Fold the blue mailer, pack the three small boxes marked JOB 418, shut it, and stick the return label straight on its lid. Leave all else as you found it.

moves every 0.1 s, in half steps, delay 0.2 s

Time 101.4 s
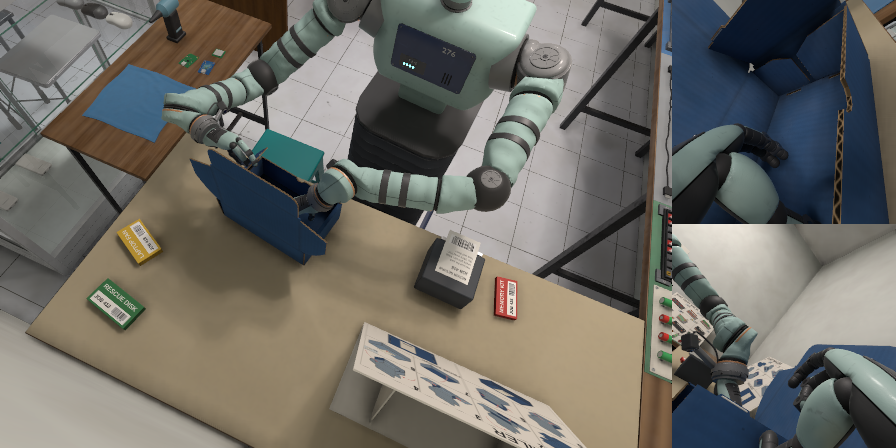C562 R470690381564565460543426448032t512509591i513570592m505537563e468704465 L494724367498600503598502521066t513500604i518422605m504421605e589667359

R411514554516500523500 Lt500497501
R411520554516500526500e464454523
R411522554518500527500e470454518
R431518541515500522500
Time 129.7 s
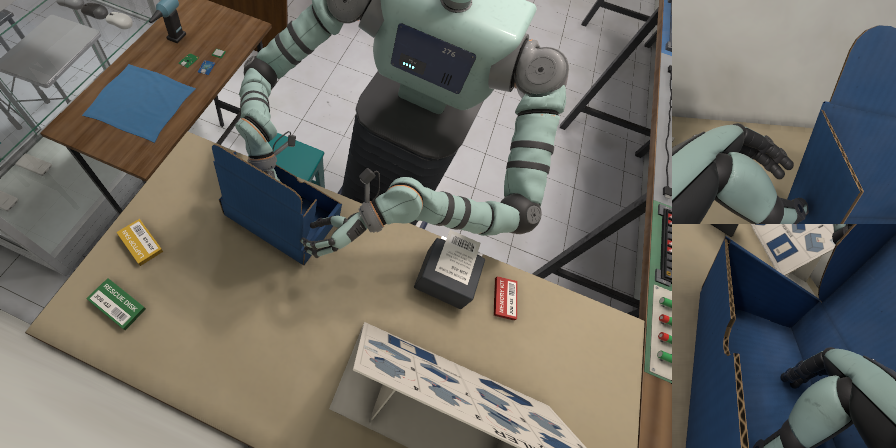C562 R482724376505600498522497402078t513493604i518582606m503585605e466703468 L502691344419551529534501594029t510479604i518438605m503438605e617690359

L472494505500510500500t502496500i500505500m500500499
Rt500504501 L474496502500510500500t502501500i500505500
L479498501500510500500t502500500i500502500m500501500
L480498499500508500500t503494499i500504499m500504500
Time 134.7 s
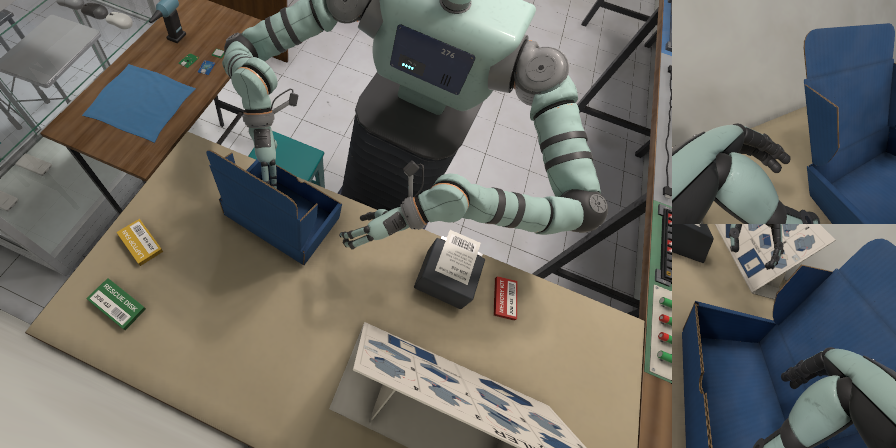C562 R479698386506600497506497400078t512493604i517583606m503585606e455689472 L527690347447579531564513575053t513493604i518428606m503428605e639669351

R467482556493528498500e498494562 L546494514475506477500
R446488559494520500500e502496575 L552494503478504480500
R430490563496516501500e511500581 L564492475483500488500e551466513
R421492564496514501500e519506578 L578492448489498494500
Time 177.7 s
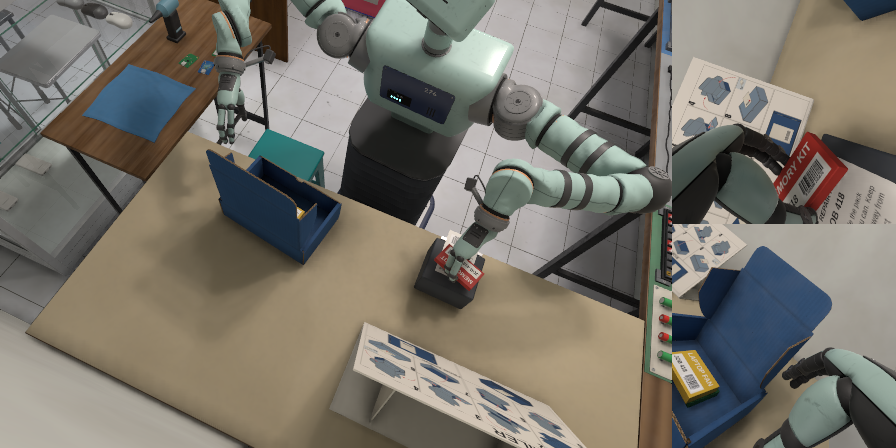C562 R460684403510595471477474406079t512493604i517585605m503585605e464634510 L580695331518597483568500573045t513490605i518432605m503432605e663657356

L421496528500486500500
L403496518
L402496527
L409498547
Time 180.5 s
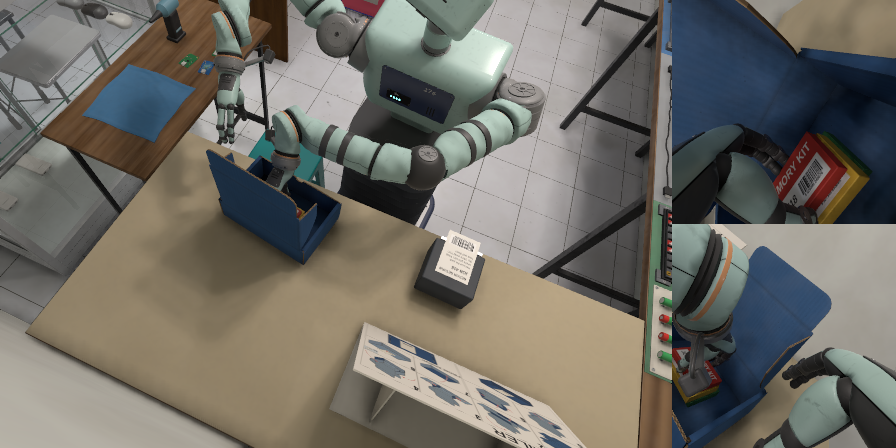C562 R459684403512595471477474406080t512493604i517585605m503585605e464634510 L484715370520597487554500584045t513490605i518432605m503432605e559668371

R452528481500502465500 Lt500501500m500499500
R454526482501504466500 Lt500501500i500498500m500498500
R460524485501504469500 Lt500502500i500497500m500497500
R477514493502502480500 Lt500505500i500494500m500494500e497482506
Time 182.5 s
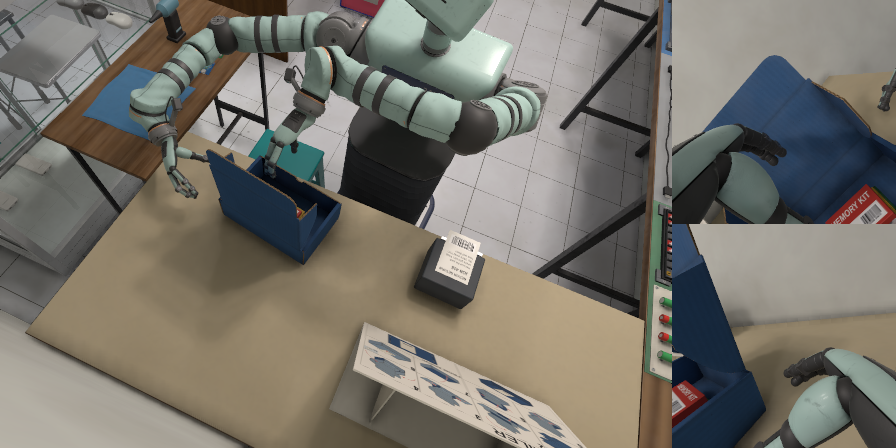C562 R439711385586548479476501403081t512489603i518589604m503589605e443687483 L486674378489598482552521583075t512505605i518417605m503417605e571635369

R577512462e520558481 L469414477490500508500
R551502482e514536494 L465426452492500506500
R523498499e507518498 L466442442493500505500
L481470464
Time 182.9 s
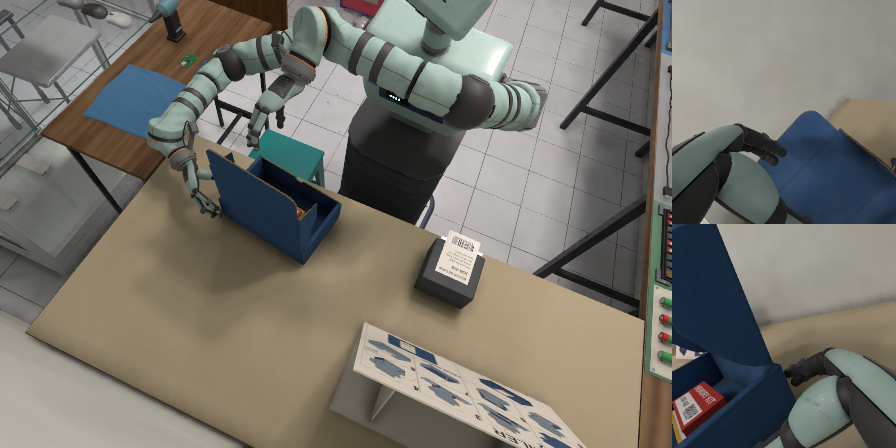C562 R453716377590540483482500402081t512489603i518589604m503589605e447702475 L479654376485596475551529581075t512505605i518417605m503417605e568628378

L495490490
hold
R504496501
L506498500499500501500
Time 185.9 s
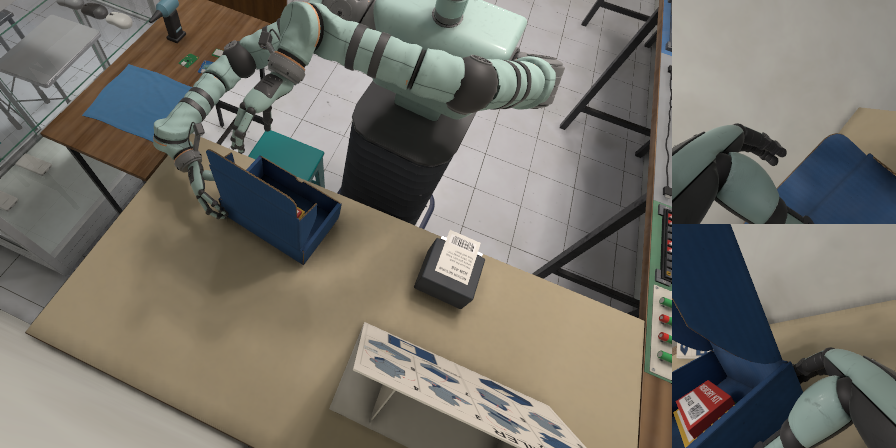C562 R455716377590540483482500402081t512489603i518589604m503589605e453696472 L475649369483595473551532580075t512505605i518417605m503417605e567621381

R512496505 L467502441499500501500
R509496505e506508500 L471498449
R506496503e507508495 L489496479
hold
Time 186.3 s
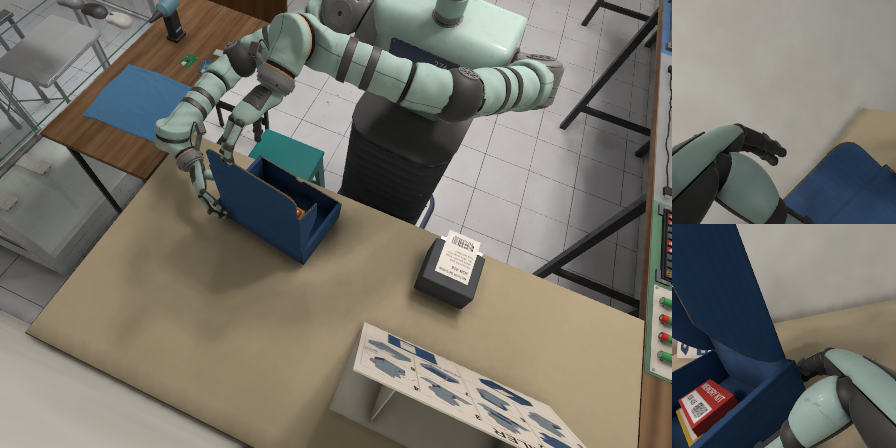C562 R456717378590540483482500402081t512489603i518589604m503589605e454696473 L470649361483595473551532580075t512505605i518417605m503417605e564628381

hold
hold
L504498501
L504502501t500497500i500504500m500504500
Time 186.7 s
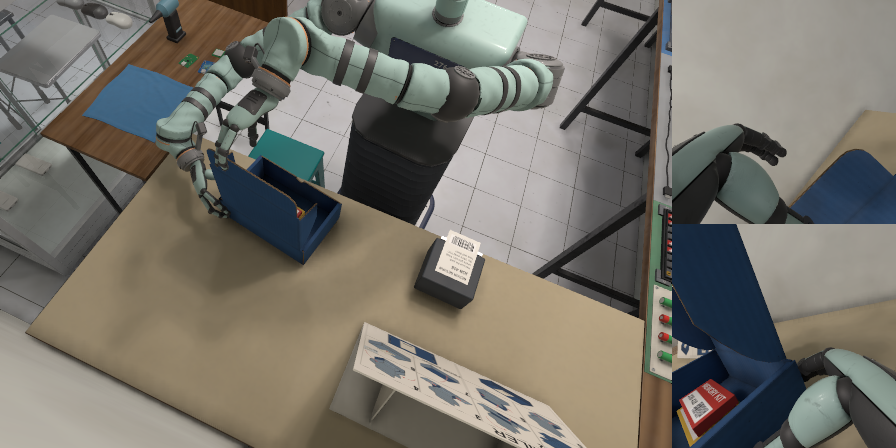C562 R456716378590540483481500402081t512489603i517589604m503589605e454697473 L469649360483595472551533580075t512505605i518417605m503417605e563629382

R504496504 L503516500496500502500t500495500i500505500m500505500
R506496505499502501500 L503528497494502503500i500504500m500505500
L504532496t500496500i500504500m500505500
L504530496497500503500t500496500i500504500m500505500
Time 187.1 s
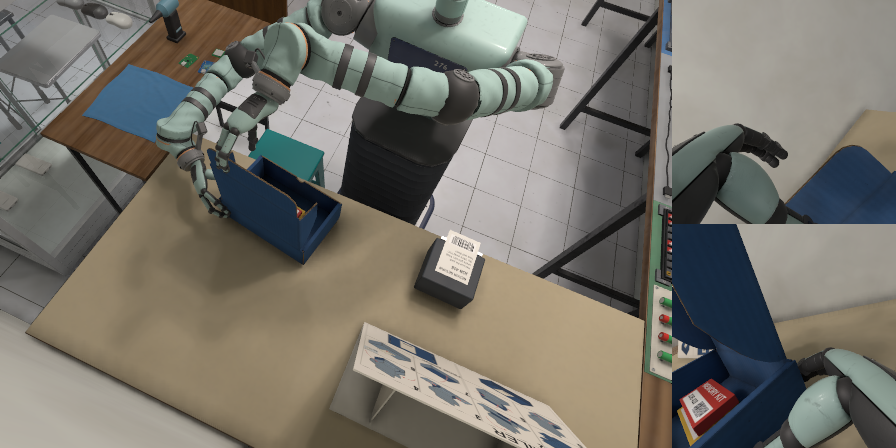C562 R456716378590540483481500402081t512489603i517589604m503589605e454697473 L469652360482594471551534579067t512501605i518421605m503421605e563630381

R504496501 L503522497t500496500i500504500m500505500
Ri501500500 L501514499t500496500i500504500m500505500e494506503
L501510499t500496500i500504500m500505500
Ri501501500 L503506500t500496500i500504500m500505500
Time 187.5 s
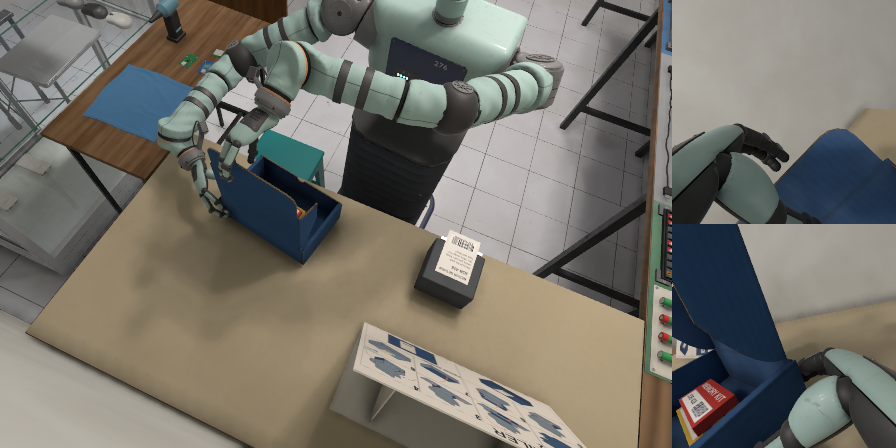C562 R456717378590541482481499402081t512489603i517589604m503589605e454698474 L468659359480593469550537578058t512497605i518426605m503427605e564633379

R504496501 L504504498t500496500i500505500m500505500
Lt500496500i500505500m500505500
Ri499500500 L504496501t500496500i500505500m500505500
Lt500496500i500505500m500505500
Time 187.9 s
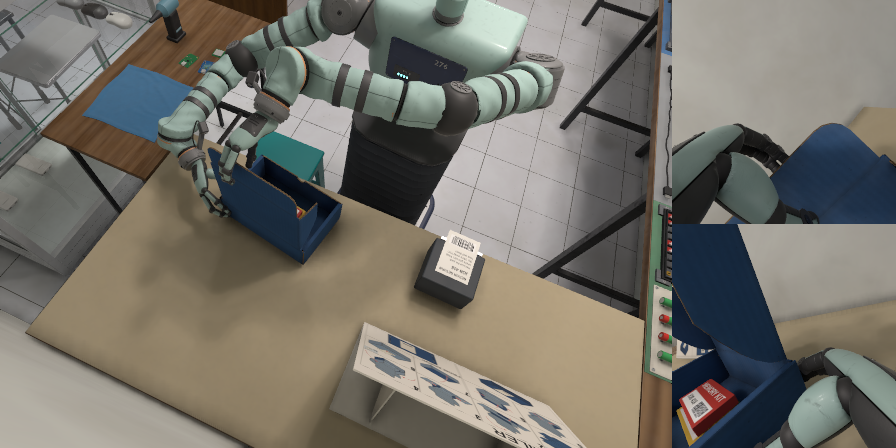C562 R456716378590541482481499402081t512489603i518589604m503589605e454698474 L468661358480593469550536578047t512492605i517431605m503433605e563634378

Lt500496500i500505500m500505500
Lt500496500i500505500m500505500
Lt500495500i500506500m500505500
Lt500495500i500506500m500505500
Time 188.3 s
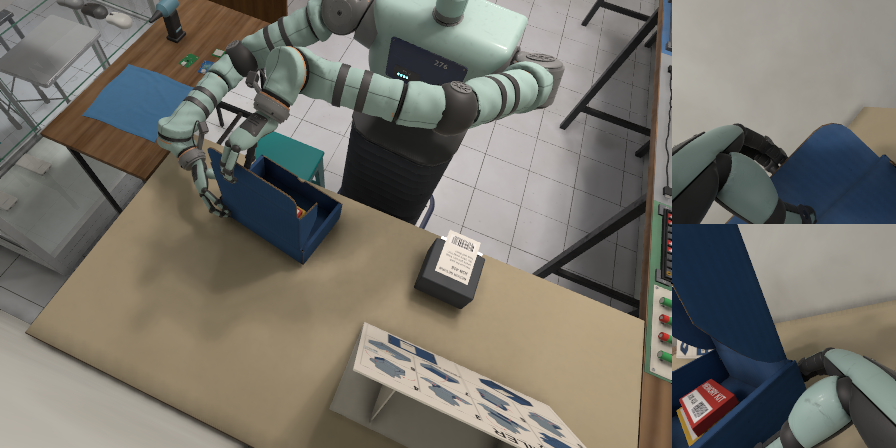C562 R456716378590541482481499402081t512489603i517589604m503589605e454698474 L468660358480593469550536578037t512487605i517438605m503439605e563634379

Lt500495500i500506500m500505500
Lt500495500i500506500m500505500
Lt500495500i500506500m500505500
Lt500494500i500506500m500505500
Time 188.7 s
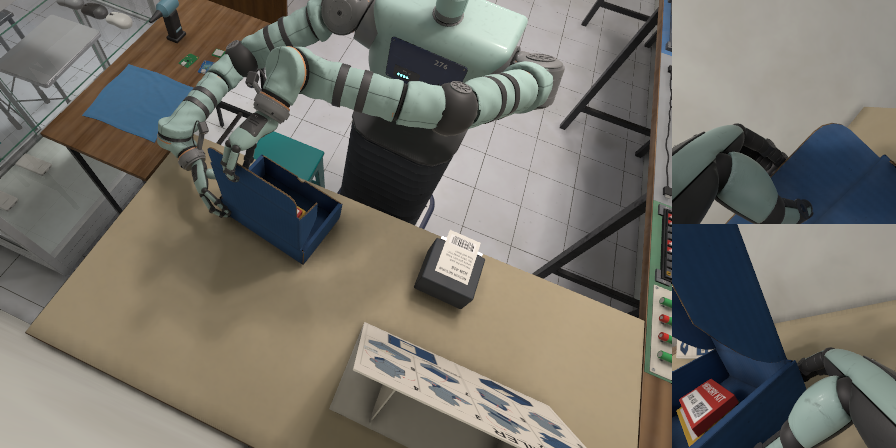C562 R456716378590541482481499402081t512489603i517589604m503589605e454698474 L468660358480593469550536578024t513482605i517445606m503445605e563634379

Lt500494500i500506500m500505500
Lt500494500i500506500m500505500
Lt500494500i500507500m500505500
Lt500494500m500505500
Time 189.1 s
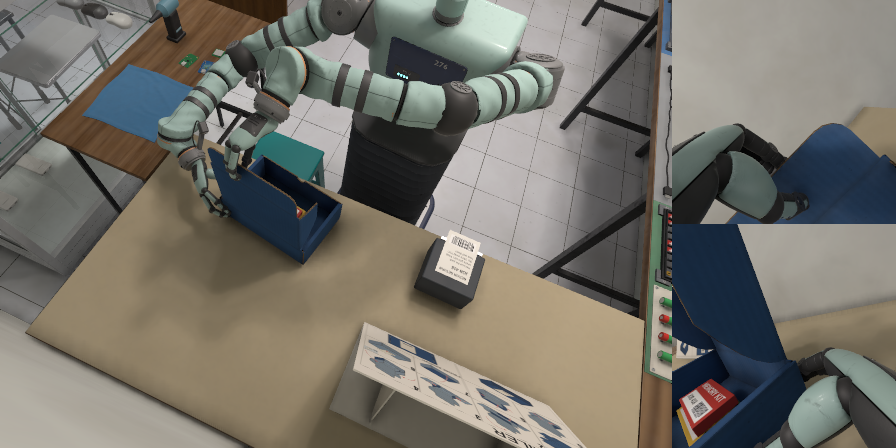C562 R456716378590541482481499402081t512489603i517589604m503589605e454698474 L468660358480593469550536578011t513475605i517452606m503451605e563634379

Lt500494500i500504499m500505500
L506498503496500502500t501489496i500508497m500503498
L507500507483500509500t503476489i498516492m501506496
L510502509474500517500t505465479i497523486m501509493
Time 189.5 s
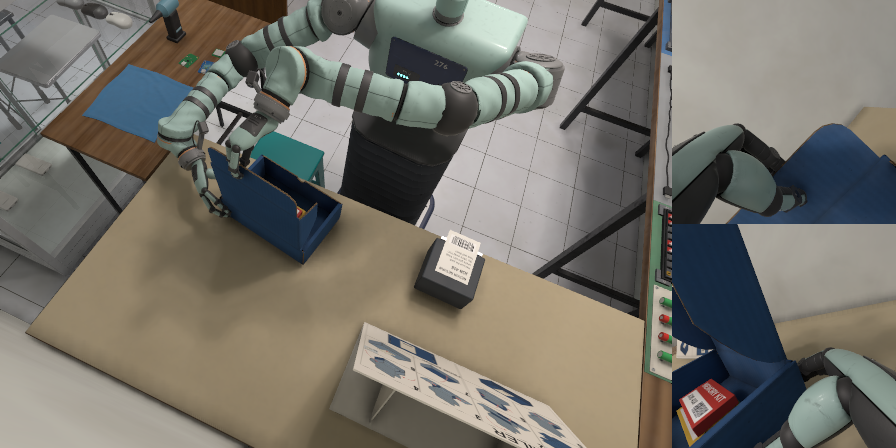C562 R456716378590541482481499402081t512489603i517589604m503589605e454697474 L468660358480593469550537578002t513471605i518457606m503457606e563634379

L511504512471500520500t505465479m501510494
L509504511470500518500i496522487
Ri501500500 L511506512470502518500t505467480e503506494
L513508515470500518500e499508499
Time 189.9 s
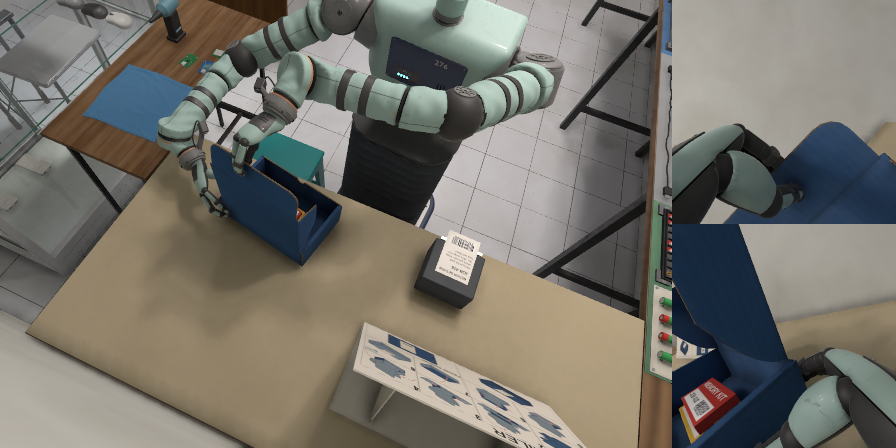C562 R456716378590541482481499402081t512489603i517590604m503589605e454697474 L469661360470583453545556570000t513468604i518459605m502458604e566634376

L513510515470500518500e493514502
L512512516468500520500
Ri500499500 L514516518468500520500
L515520519468500520500
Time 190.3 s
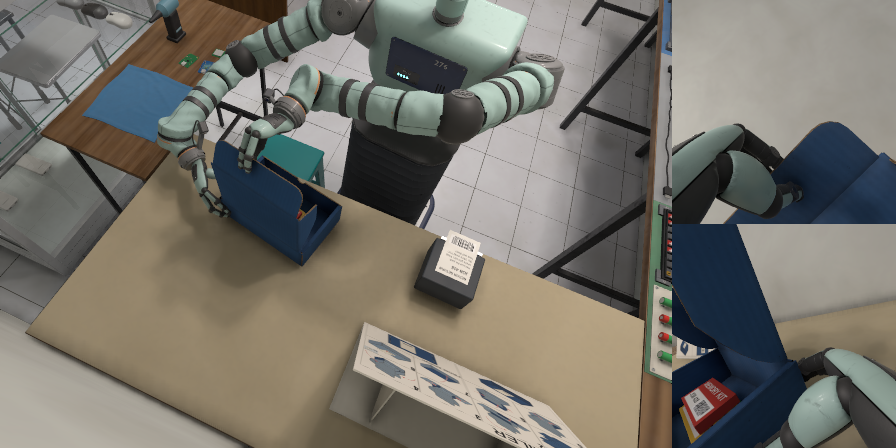C562 R456716378590541482481499402081t512489603i518590604m503589605e454698474 L471662363459565436536576555000t512468603i518458605m501458604e566635375

L514522521470500518500t505468481i497524486m503511493
L514524518470498518500
L512528516470498518500e487572502
L508532512470500518500t505470482i497525485e492580500
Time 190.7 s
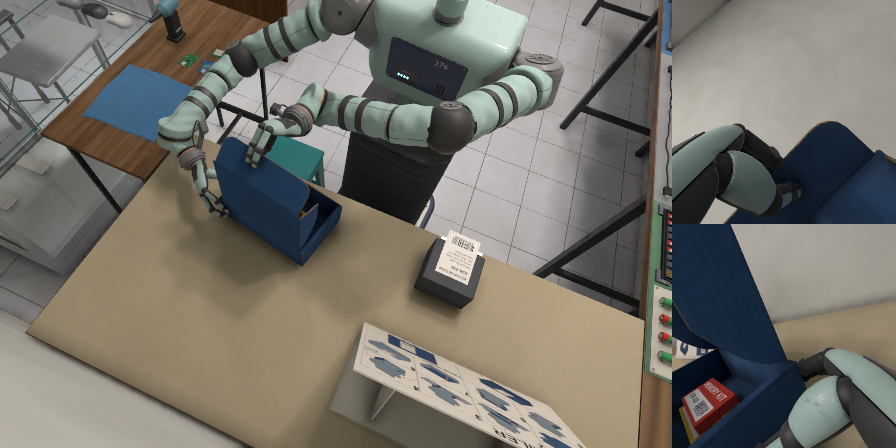C562 R456716378590541482481499402081t512489603i518588604m503589605e454698474 L474665366450542424523591535000t512467603i518458605m503457604e564642375

L506536508470500518500e492578506
L503534506474500517500e496566510
Ri501501500 L503522503485500508500
Ri501502499
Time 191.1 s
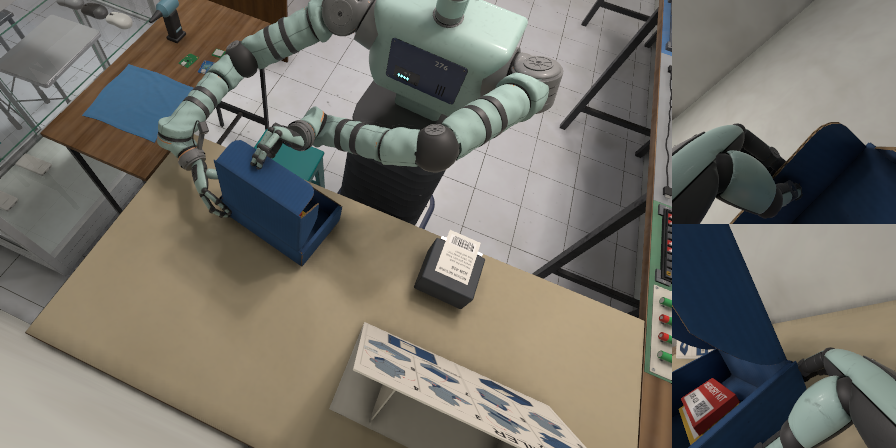C562 R456716378590541482481499402081t512489603i518588605m503589605e454698474 L475670369446516417509599514000t513466603i518457605m504457604e562657375

hold
Ri500502499
Lt503479490i498517491m500507496
L500500500t501495498i499504498m500502499
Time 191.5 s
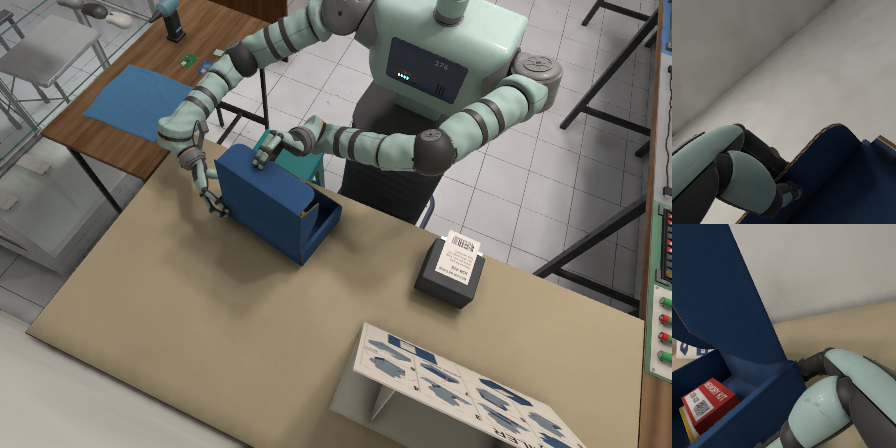C562 R456716378590541482481499402081t512489603i518589604m503589605e454698474 L476671369446511417506599509000t513467603i518458605m504457604e562661375

Lt500501500i500499500m500499500e499508501
L500498500i500498500m500498500
L501496499t500501500i500499500m500498500
L501496499t500503500i500499500
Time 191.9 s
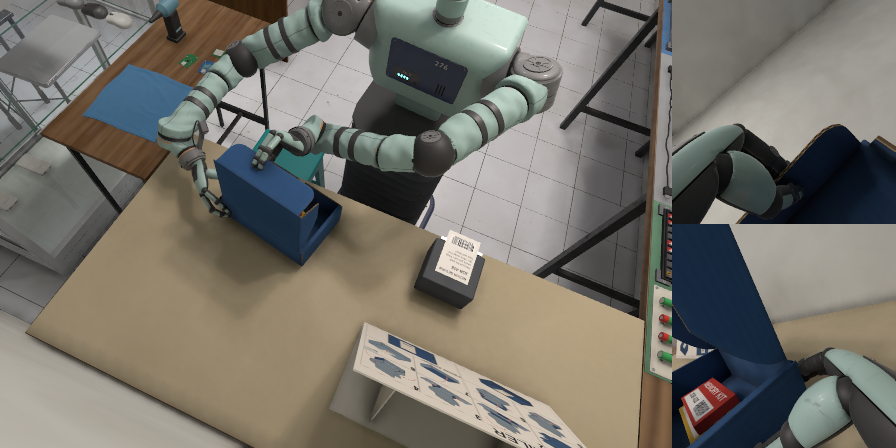C562 R456716378590541482481499402081t512489603i518589604m503589605e454698474 L475671369446511417507599509001t512468604i518455606m503455604e562662375

L505488507506498497500t500507500i500492499m500494499
L517462526517498491500t500512501i500483499m500487500
L520440537525500485500t500516501i500479497m501480499
L500434524527500482500t500518501i500481499m501476499e497450500
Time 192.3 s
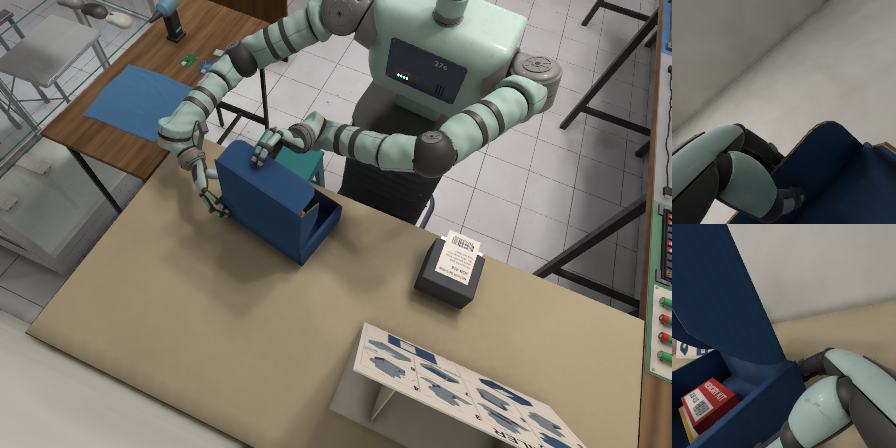C562 R456716378590541482481499402081t512489603i518588605m503589605e454698474 L476669370447515417509599513011t512473604i518449606m503449604e563662375

Ri500504498 L478436507527500482500t500515500i500488500m501485500e491438513
L469438499529500483500i500495501m500495501e487440520
L469442496530500482500e488444522
Ri500502499 L474456490530500482500e495454517
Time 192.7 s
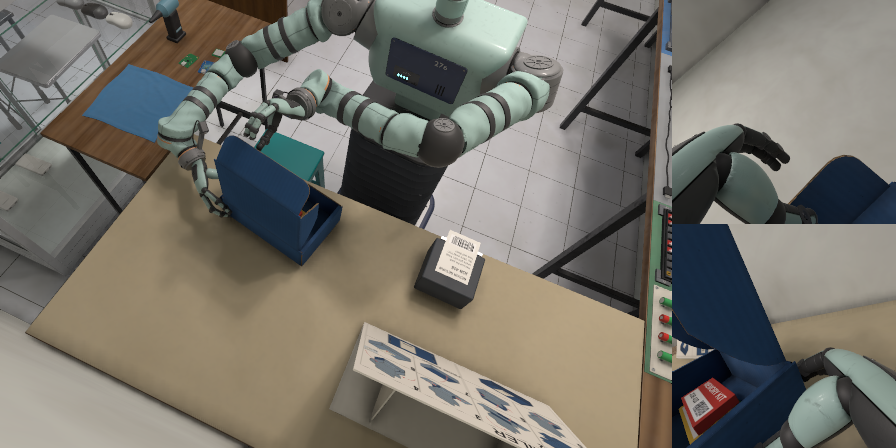C562 R456716378590541482481499402081t512489603i518588605m503589605e454698475 L474657375450540423522592533053t512492605i518427605m504425604e563652374

L481468483529500483500e499464513
L488478478527500482500e498472511
L489484476529500480500
L487488475530500482500
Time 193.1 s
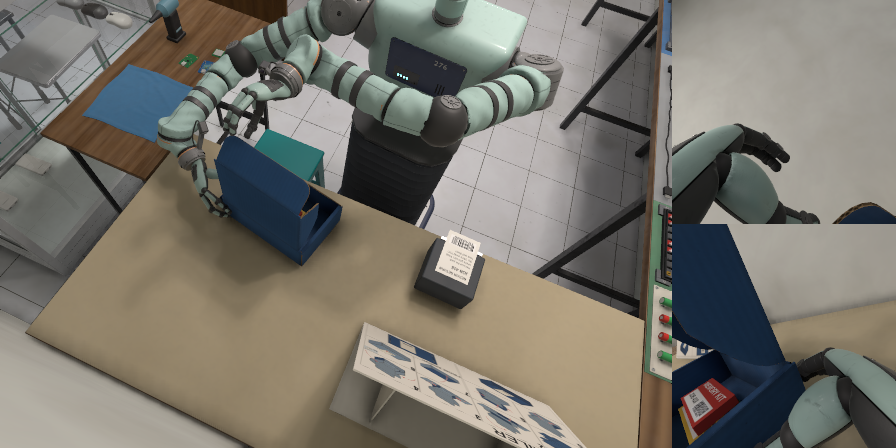C562 R456716378590541482481499402081t512489603i518587605m503589605e454698474 L468649372458563434534578553055t512494604i518427605m504427605e562641378

L489494479526502486500
Ri500504499 L497496489514502494500
Ri500505498
Ri500503499
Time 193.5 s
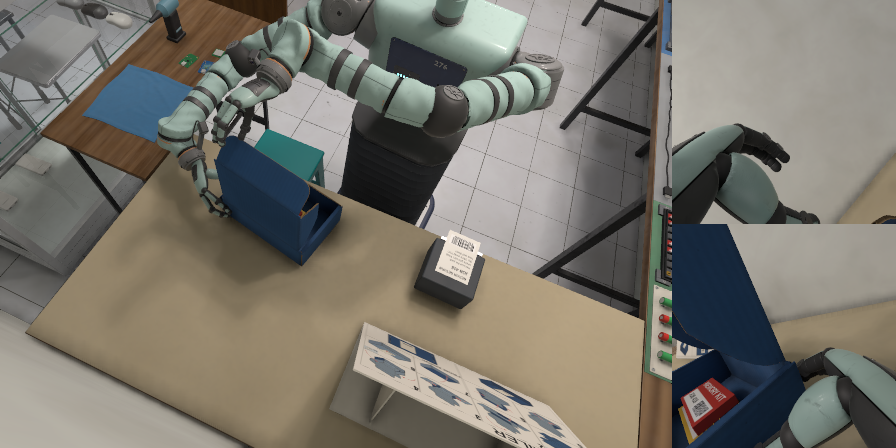C562 R456716378590541482481499402081t512489603i518587605m503589605e454698474 L465649367467579449543561566055t512494604i518427605m504427605e561637380

Ri501500500
Ri500499501
hold
L507496501
hold
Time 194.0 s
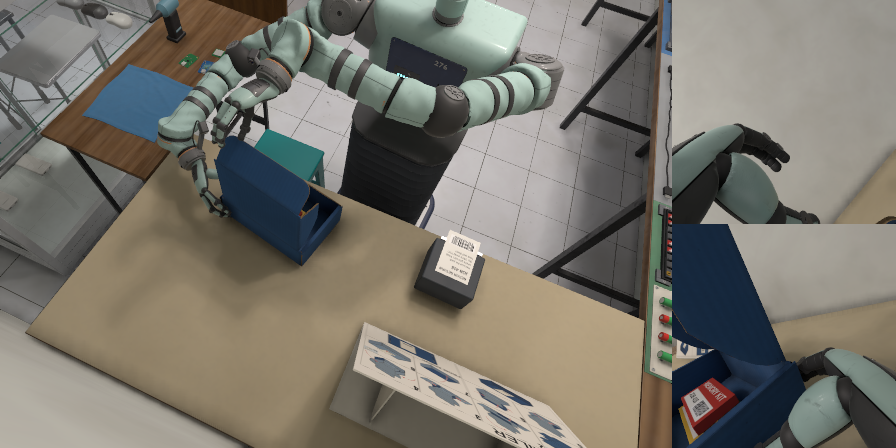C562 R456716378590541482481499402081t512489603i518590604m503589605e454698474 L465648367467579449543561567055t512494604i518427605m504427605e561637380

hold
hold
L497504492512500492500
L492510482521500486500
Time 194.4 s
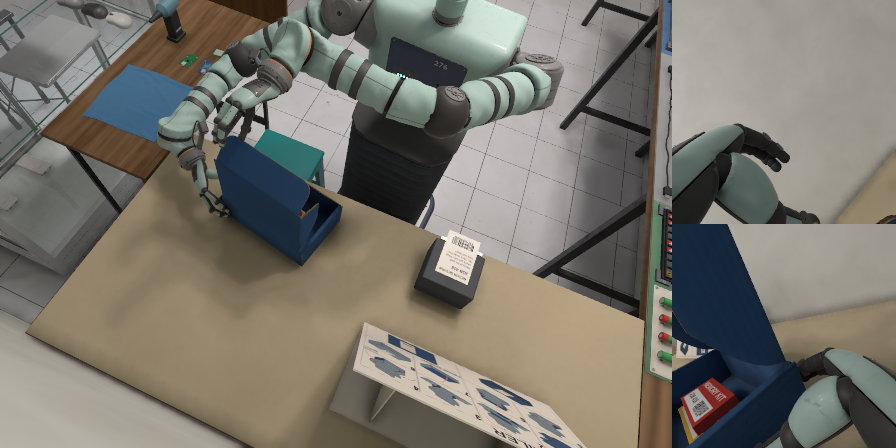C562 R456716378590541482481499402081t512489603i518587605m503589605e454698474 L466648367467579449543561567055t512494604i518427605m504427605e561637380

L497506489514500491500
hold
L504496501
hold
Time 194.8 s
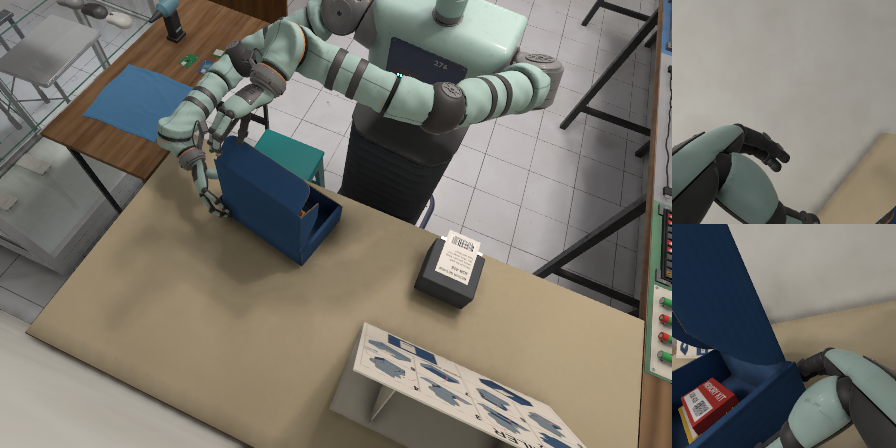C562 R456717378590541482481499402081t512489603i518587605m503589605e454698474 L464650365472586457547551572055t512494604i518427605m504427605e560637382

hold
hold
R506496505500504500500 L503518503512504492500
R509496508500508500500 L505536507525506485500
L517534520523504486500
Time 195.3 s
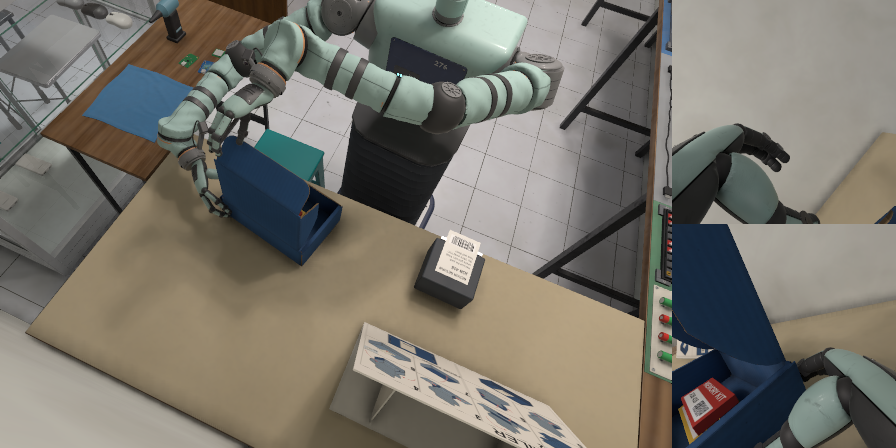C562 R456716378590541482480499402081t512489603i518587605m503589605e454698474 L464651365473587458548550572055t512494604i518427605m504427605e560637382

R504496504500502500500 L526530534518502489500
R503496503i500502499 L530528538515502489500e504508490
Ri500503499 L532530539514500491500e508506488
L530534538515500489500e502514491
